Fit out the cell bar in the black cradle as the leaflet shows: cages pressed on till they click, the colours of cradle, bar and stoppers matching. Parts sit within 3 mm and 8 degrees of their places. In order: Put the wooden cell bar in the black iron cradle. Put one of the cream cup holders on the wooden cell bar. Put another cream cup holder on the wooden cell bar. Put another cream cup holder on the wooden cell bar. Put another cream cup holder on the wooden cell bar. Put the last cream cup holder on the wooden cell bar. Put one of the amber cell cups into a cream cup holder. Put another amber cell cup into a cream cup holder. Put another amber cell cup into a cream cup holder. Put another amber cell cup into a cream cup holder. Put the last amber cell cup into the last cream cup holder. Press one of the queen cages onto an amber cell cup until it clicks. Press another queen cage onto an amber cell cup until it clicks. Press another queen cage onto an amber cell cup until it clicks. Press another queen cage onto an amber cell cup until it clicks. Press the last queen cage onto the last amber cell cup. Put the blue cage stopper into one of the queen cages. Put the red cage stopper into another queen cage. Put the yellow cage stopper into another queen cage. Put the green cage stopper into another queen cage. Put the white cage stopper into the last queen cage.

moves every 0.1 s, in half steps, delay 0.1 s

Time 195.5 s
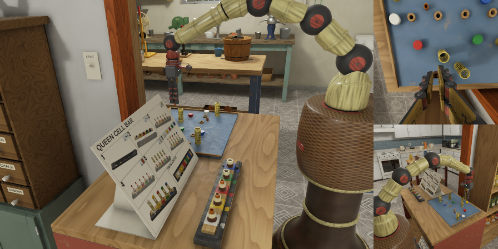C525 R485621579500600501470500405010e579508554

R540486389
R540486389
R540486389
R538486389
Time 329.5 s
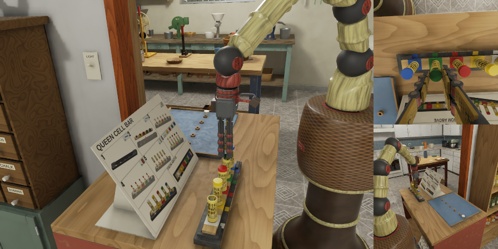C525 R531616443501600500470500405026e606489491

R502510502
R503512504
R500508502
hold
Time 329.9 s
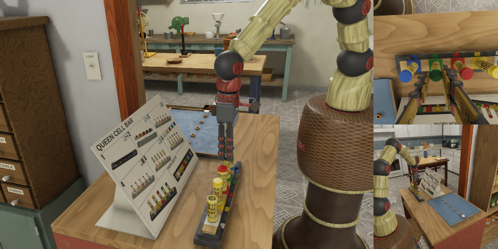C525 R531619443500600500470500405026e605490490

hold
R502498502500498500510
R502498502500498500509
hold
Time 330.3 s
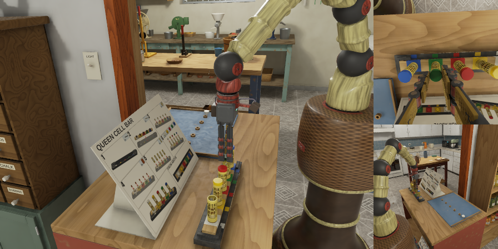C525 R531619443501600500471500404026e605490490

hold
hold
hold
R503496504
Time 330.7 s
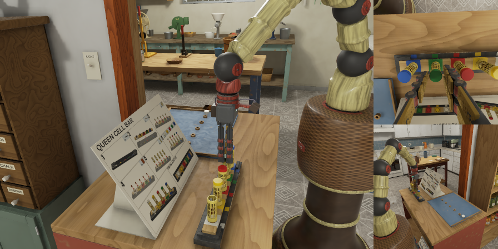C525 R531619443501600500471500404035e605490490

R503492504
R501480508
R500464514
R493462533
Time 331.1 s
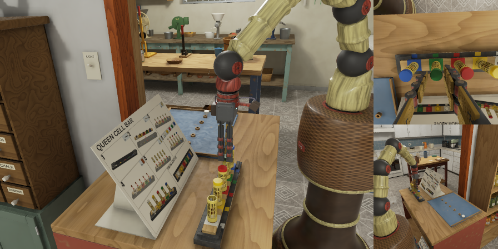C525 R531616444501600500471500404035e606489491

R486472557
R478488584500494500500
R475498601500486500505
R472502611500478500500
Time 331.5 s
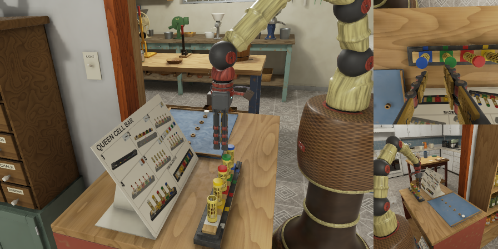C525 R526613459500600500475500403035e605486499

R472504611500472500500
R474504611502468500500
R479506612502466502500
R485506614502466502500
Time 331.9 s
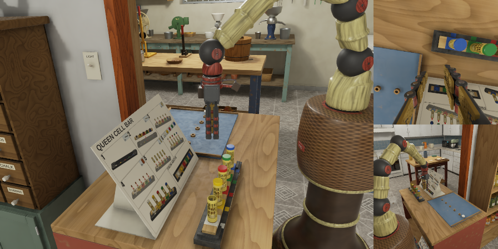C525 R520615484501600500499500400040e603485509

R489508615500466502500
R491508615502466500500
R495510616502466500500
R497510614502466500500
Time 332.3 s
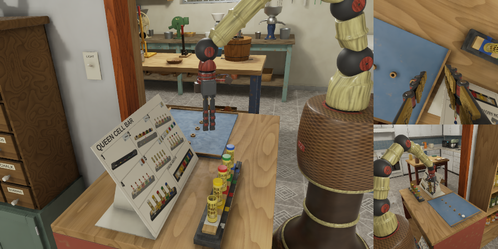C525 R518618506501600499522499403040e601485519

R501510615500466502500
R503510615500466502500
R506510616502466502500
R507512614502466500500
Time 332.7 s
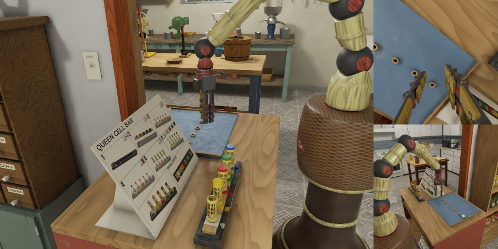C525 R518620526500600499542499409040e601485529

R509512614502466500500
R511514614502466500500
R511512614502466502500
R511512614502466502500
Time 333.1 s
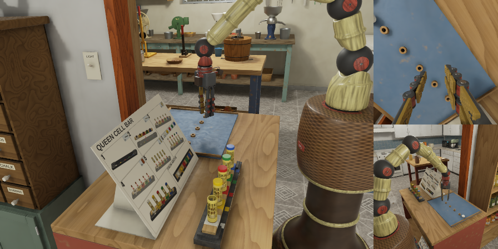C525 R520623549500600499563499422040e600487539

R511512614502466502500
R511514614502466500500
R511512614502468500500
R509512612502474500500
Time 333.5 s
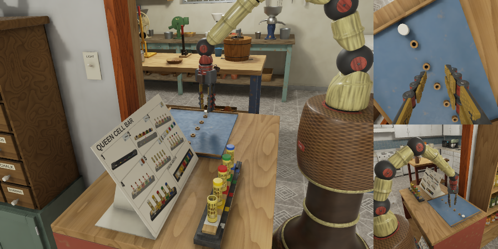C525 R522626572500600499579499439040e599489550

R511514610502480500500
R510516606502488502500
R511520597
R509524571
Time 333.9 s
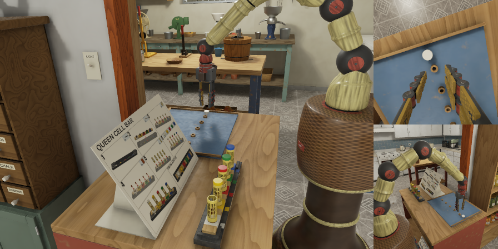C525 R523630594500600499585500447040e598494561

R507528544502500500500
R503526518
R503520504
R502508498
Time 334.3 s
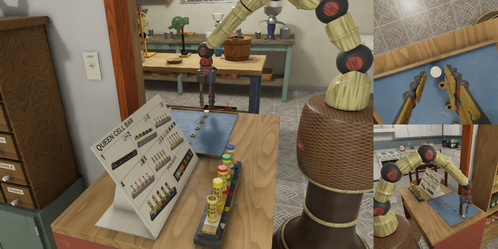C525 R523636600500600499585499447040e596498565

hold
hold
hold
hold
R501496496
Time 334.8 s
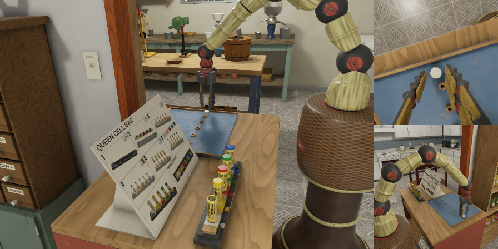C525 R524636600500600500585500447040e596498565

R501496494
hold
hold
hold
